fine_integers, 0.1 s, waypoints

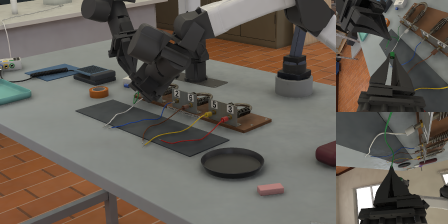R 381 -229 909, 28 65 -71, -89 45 6, 0. L 409 -143 941, -20 -82 -54, -44 56 -70, 11. Camera 1302 758 1293, -68 -65 -33, -68 73 -4
38126,-22915,90853,-12542,20890,5877,0,40904,-14329,94126,4358,-24176,12360,1088

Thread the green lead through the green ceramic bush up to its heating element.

37206,-21944,91183,-14079,19335,6383,0,40885,-14864,94108,4390,-24157,12412,832
